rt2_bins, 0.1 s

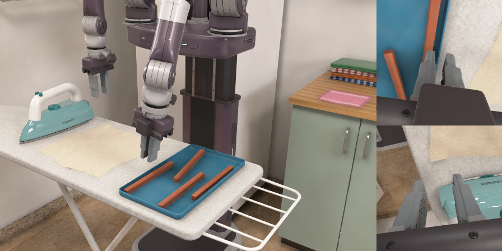R 325 -147 1004, -1 -1 -100, 100 -3 -1, 36. L 517 233 954, 0 -18 -98, -1 -98 18, 13. Base. Camera 1225 852 1425, -76 -53 -38, -58 82 1

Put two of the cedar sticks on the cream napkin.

0 128 128 128 128 128 128 157 128 128 128 128 128 128 219 128 128 128
